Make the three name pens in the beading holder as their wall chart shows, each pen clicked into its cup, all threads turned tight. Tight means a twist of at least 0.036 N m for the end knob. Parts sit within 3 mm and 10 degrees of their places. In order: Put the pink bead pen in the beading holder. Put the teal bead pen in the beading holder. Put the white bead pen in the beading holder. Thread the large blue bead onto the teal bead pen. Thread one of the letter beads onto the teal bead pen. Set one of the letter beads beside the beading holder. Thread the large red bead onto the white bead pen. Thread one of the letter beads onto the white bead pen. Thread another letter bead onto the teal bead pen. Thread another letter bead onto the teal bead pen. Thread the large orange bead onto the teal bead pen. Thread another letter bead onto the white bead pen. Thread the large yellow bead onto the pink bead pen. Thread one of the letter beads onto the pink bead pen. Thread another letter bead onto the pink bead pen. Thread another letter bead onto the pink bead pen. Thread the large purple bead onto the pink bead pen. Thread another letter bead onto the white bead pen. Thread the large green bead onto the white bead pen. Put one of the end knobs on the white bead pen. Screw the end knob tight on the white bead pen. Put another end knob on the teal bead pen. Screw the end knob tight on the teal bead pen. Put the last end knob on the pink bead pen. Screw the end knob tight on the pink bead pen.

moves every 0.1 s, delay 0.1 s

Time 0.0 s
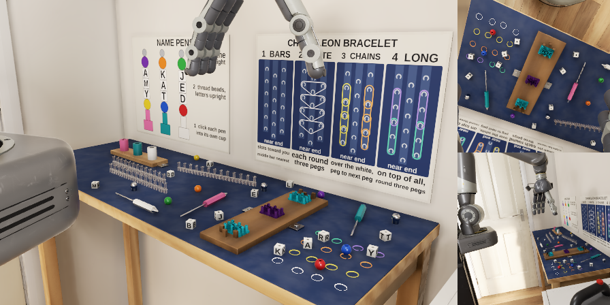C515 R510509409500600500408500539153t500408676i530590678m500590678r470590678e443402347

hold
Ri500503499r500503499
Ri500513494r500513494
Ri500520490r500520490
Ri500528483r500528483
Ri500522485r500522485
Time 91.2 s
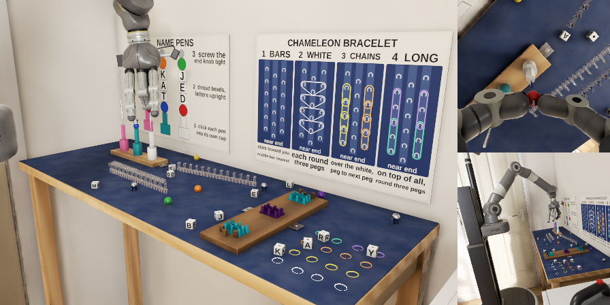C515 R446548532511599495503495400008t500483657i530610669m500514660r470600674e404424460

R500531500
R500522500
R500511500
hold
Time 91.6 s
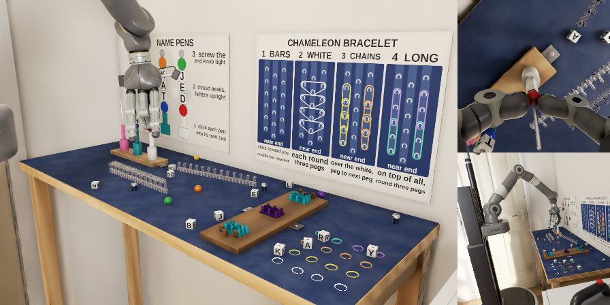C515 R446560532511599495503494400008t500483657i530610669m500514660r470600674e406430465

hold
R500501500t500502500
R500501500500500501500t500501500i500501500m500498499
Rt500499500m500501500
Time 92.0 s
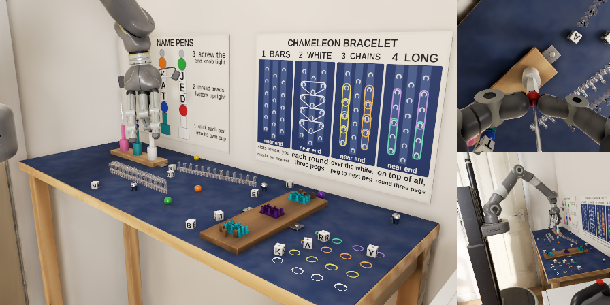C515 R446560532511599495503495400008t500483658i530610669m500514659r470600674e406430465

R500500500t500498500m500503500
R500493500t500496500i500500501m500504500
R501482500t500495500i500500501m500505500
R503465499t500494500i500507495m500506501r500512493e499485484
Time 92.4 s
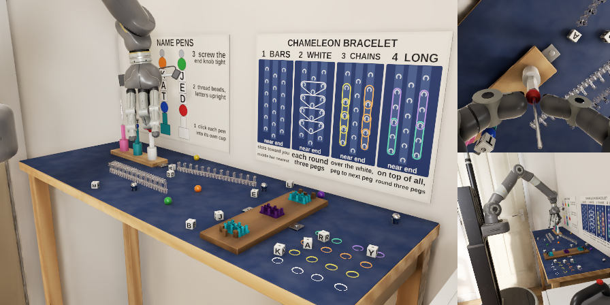C515 R446558532510599495503495400013t500481658i530611668m500517659r470600674e406430465

R504452497i500510492r500516490e498481478
R506447491i500512490r500516489e496479475
R508452484i500506495r500513490e497479474
R511474474i500508493r500510492
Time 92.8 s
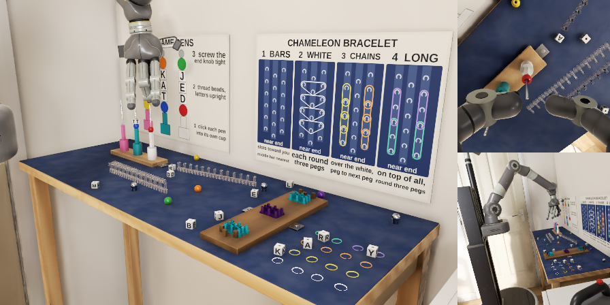C515 R448538530510599496503495400023t500476657i530617664m500522660r470616664e405422456

R513501466i500508493
R513529465i500505496
R513547468499500502500i500504496
R513554472498496506500i500502498r500501499
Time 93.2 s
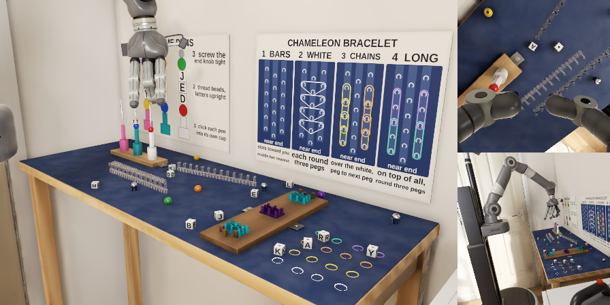C515 R454542516510599495503495400023t500475658i530623658m500522660r470624658e406416448

R514555475497491510500
R513551480496481512500
R512544485496471512500
R511538489495465511500e538529510
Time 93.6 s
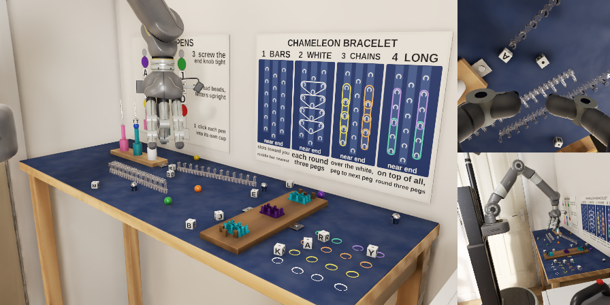C515 R460565506496599490526491404024t500475658i530625657m500522660r470625657e419425455

R510532491494464509500e531528511
R507523494496472506500
R504515497497482503500
R502506499499492501500
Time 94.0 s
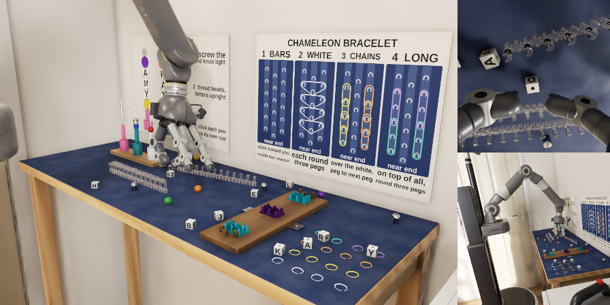C515 R463578502492597479568490427024t500475658i530625657m500522660r470625657e432437460

R500502500500498500500
hold
hold
R501506500500501500500t500504500m500496500
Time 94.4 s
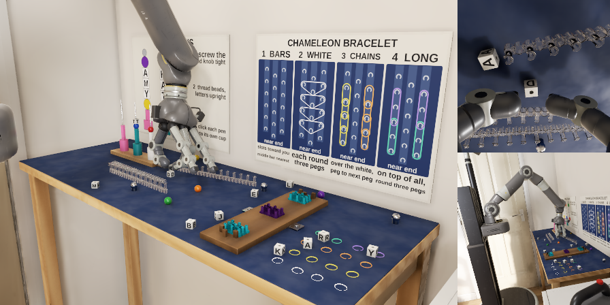C515 R463579502492597478571490430024t500475658i530625657m500522660r470625657e433438461

R501512500t500505500m500495500
R500511500500501499500m500495500
R500506500t500504500m500495500
R500502499t500503500m500495500
